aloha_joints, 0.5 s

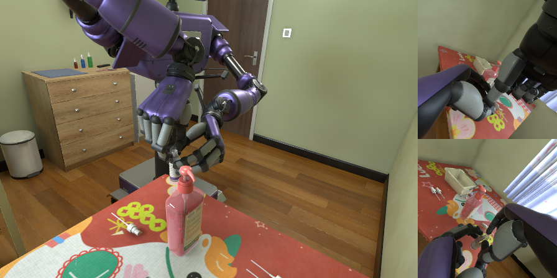R joints -35 129 29 131 77 -88 144, 583 -547 172, 1 -2 -100, 25 -97 2, 13, tips 29 54 195, 30 110 198, 11 77 123, -17 71 109, -38 69 99. L joints 63 -9 -85 81 16 -31 120, 590 -537 145, -25 -89 -39, -96 27 0, 32, tips 27 -53 217, 41 -111 219, 11 -112 219, -17 -75 98, -39 -73 89. Torso joints 399. Camera 1062 -1044 553, -51 75 -42, 81 59 6
[1.104, -0.163, -1.479, 1.415, 0.272, -0.539, 2.094, 0.19, 0.027, -0.053, 0.217, 0.041, -0.111, 0.219, 0.011, -0.112, 0.219, -0.017, -0.075, 0.098, -0.039, -0.073, 0.089, -0.613, 2.248, 0.506, 2.294, 1.336, -1.534, 2.509, 0.07, 0.029, 0.054, 0.195, 0.030, 0.110, 0.198, 0.011, 0.077, 0.123, -0.017, 0.071, 0.109, -0.038, 0.069, 0.099, 0.399]

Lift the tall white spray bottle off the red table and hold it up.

[1.106, -0.164, -1.479, 1.413, 0.275, -0.539, 2.094, 0.10, 0.027, -0.061, 0.215, 0.040, -0.107, 0.218, 0.011, -0.107, 0.217, -0.018, -0.076, 0.098, -0.038, -0.073, 0.089, -0.517, 2.204, 0.513, 2.296, 1.402, -1.595, 2.444, 0.12, 0.028, 0.048, 0.196, 0.029, 0.115, 0.198, 0.011, 0.076, 0.130, -0.017, 0.071, 0.114, -0.037, 0.069, 0.104, 0.399]
